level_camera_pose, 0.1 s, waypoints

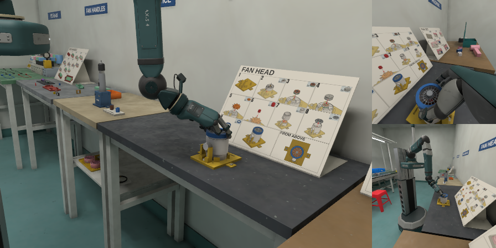R 102 253 810, 47 71 52, 74 1 -67, 46, tips 15 5 124, 16 87 125, 6 45 63. Base. Camera 343, 1 27 96, 100 -4 0
R525563453547571552574501433046t500500500i500500500m500500500 B500500500

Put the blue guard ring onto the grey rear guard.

R526563453535581547580501440048t499498500i500502500m500500501
